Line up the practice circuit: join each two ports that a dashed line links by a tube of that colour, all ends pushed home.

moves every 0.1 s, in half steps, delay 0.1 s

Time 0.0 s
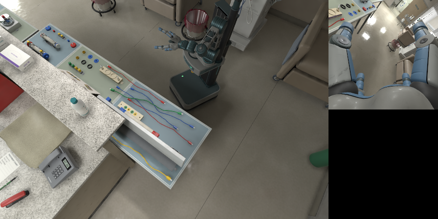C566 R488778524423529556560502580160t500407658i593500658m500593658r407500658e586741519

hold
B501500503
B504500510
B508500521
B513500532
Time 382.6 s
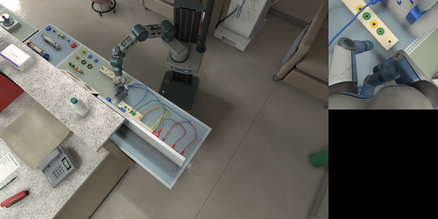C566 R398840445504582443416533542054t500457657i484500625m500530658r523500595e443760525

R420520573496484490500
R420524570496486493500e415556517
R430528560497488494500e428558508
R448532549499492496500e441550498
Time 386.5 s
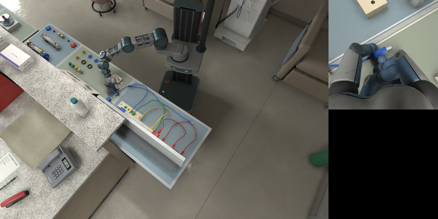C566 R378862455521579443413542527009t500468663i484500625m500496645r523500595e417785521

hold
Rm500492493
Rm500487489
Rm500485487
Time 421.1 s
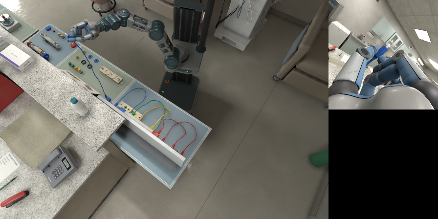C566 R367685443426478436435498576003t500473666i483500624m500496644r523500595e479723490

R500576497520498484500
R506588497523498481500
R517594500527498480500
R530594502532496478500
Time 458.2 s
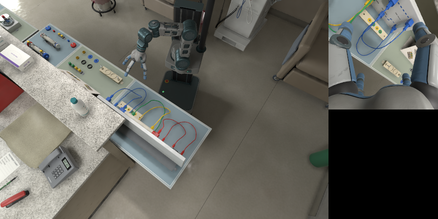C566 R438770449463586465421490560160t500406657i593500657m500594657r407500658e530718484

hold
hold
hold
hold
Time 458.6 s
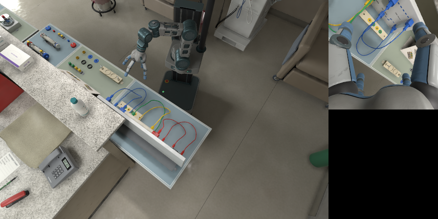C566 R438770449463586465421490560160t500406657i593500657m500594657r407500658e530718484

done
